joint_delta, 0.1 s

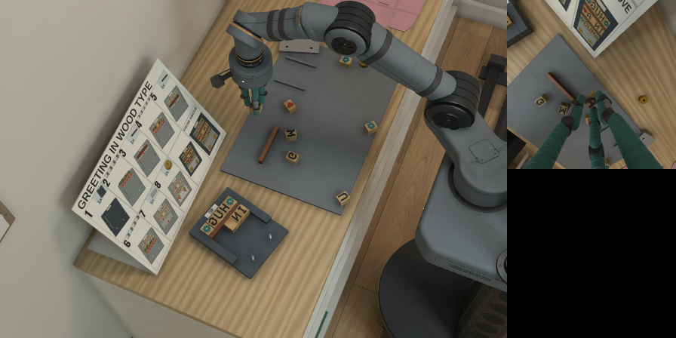R joints 40 -46 48 69 -21 74 73, 638 -52 97, 0 0 -100, 100 4 0, 27. Torso joints 724. Base. Camera 142 825 1644, 24 -40 -88, -91 -41 -6

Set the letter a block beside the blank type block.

R480461482529506489585494 B500500500
